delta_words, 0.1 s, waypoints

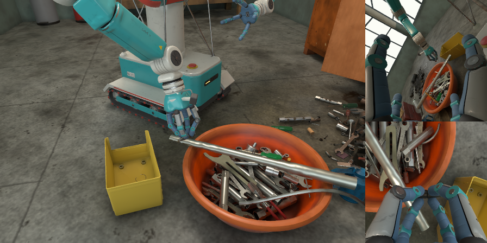R -3 441 590, 23 92 -32, -95 28 13, 12, tips 0 -13 122, 13 0 122, 0 13 123, -14 0 123. L 210 233 1053, -66 7 -75, -72 25 65, 126, tips 0 73 123, 73 0 123, 0 -73 123, -73 0 123. Camera 646, -2 56 83, 100 3 0

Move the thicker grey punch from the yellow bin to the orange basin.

R right 121 down 3 away 23 tipnear 1 ccw 13 tipright 1 close 12t500516490i478500486m500477484r523500485 L away 1 tipaway 0
